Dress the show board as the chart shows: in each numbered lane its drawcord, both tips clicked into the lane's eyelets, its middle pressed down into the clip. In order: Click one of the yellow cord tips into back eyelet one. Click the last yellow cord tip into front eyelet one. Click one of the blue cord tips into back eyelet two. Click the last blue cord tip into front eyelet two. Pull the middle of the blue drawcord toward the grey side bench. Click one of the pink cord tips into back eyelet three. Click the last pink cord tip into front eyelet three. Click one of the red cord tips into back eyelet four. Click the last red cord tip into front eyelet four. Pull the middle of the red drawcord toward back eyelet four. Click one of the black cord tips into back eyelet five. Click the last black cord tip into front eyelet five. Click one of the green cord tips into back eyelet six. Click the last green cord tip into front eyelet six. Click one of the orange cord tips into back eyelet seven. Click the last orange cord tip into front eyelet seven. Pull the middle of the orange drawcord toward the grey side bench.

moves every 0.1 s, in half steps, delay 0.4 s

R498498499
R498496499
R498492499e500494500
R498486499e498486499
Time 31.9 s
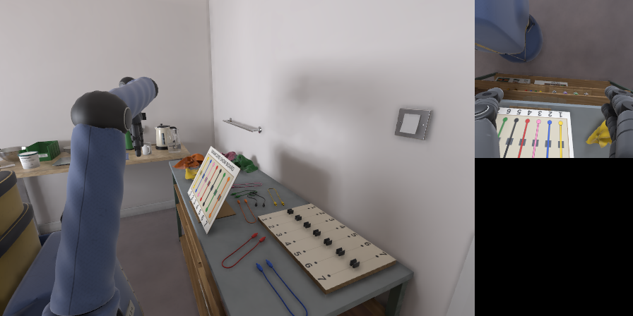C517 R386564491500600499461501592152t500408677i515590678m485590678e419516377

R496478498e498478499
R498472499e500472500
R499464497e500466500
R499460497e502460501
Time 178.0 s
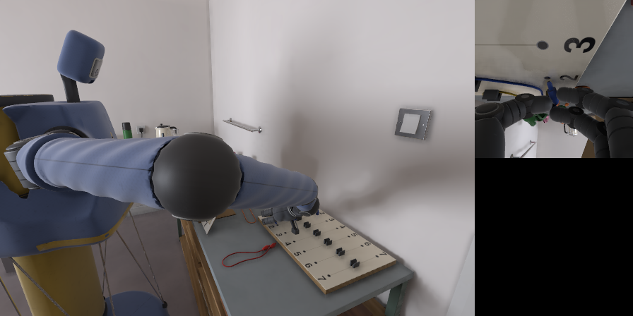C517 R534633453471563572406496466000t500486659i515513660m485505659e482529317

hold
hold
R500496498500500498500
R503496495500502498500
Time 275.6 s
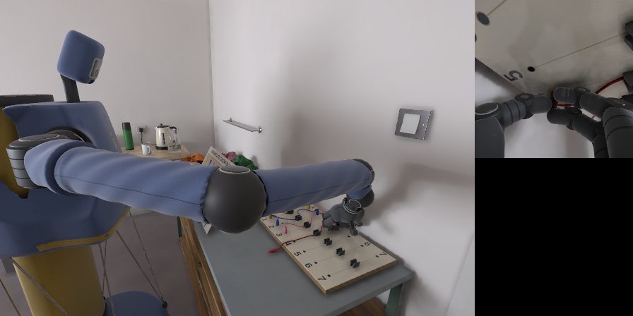C517 R598635441508580559401500514000t500486659i515509659m485501655e494548337

R495456503m500515504
R496430501498500500500m500505501
R490408500498502500500
R473394494494510501500m500499499
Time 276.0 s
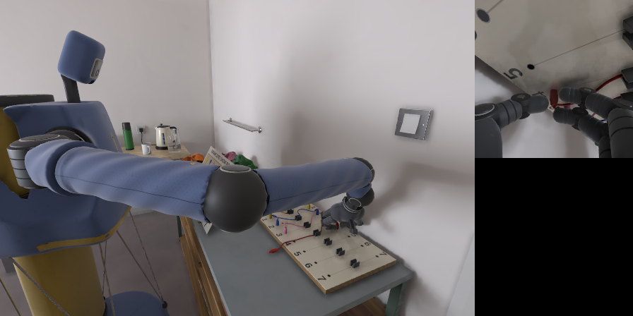C517 R598634441508581559401500514014t500480659i515518660m485514658e494547337

R451394482487520503500m500499500
R418416472480534508500m500499500
R393444464473544510500e465450447
R381474457470550513500e471458458
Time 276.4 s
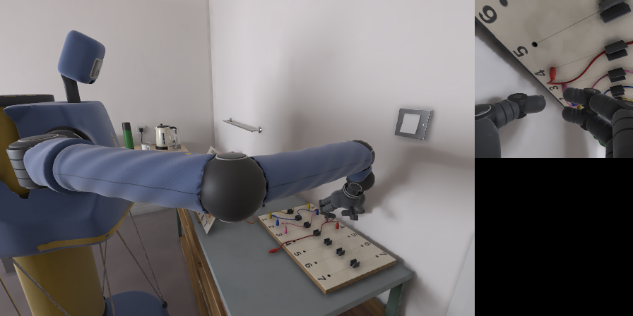C517 R597619441509581558401500515022t500477658i515522660m485523660e493541335

R377492456469554517500e481464477
R379512457470554522500e491472494
R382518460474550523500e495464503
R388524461477548525500e493438511
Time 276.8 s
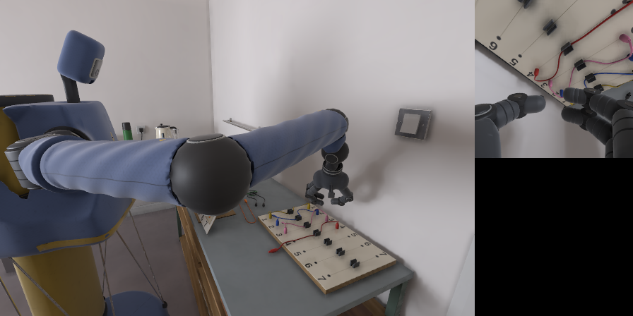C517 R579604434519589541409501541022t500477658i515522660m485522660e486530323

R392526462479548526500e491418519
R406530465482542524500e494428523
R421534471487534521500e495442521
R440548477490526518500e499456522
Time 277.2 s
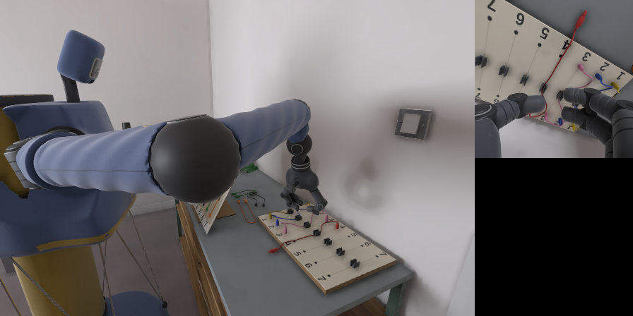C517 R555607424517597517431500572022t500477658i515522660m485522660e482523318

R456558485492520515500e503466523
R473554492496512509500e505476522
R486540497e505492514
R494520501500502502500e505504505
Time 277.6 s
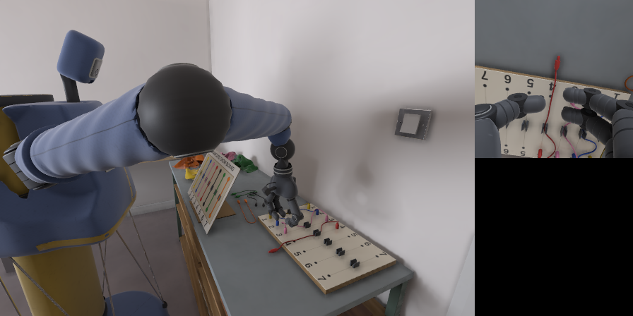C517 R536614416506600503454500589022t500477658i515522660m485522660e479508320

Re502508499
hold
hold
R500510502
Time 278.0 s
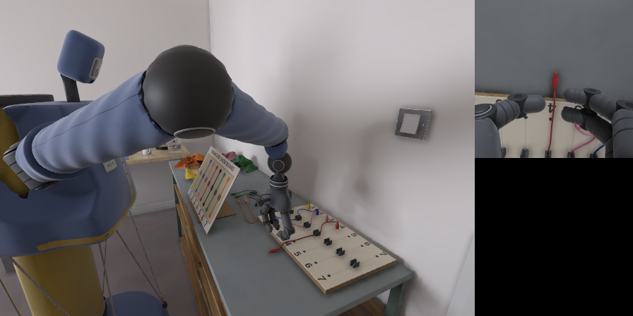C517 R532625414500600500461500592022t500477658i515522660m485522660e480502325

R500528502500502500500
R498548501500504500500
R497556503
R497554503500502500500e513532505
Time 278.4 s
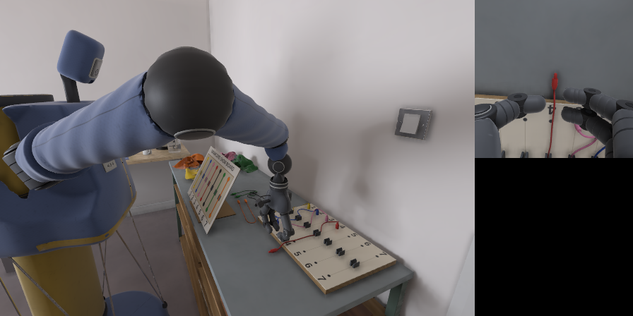C517 R531625414500600500461500592022t500477658i515522660m485522660e480502325

R500546502500502498500e511528505
R498534501500502498500e508522502
R498522501
R498510501
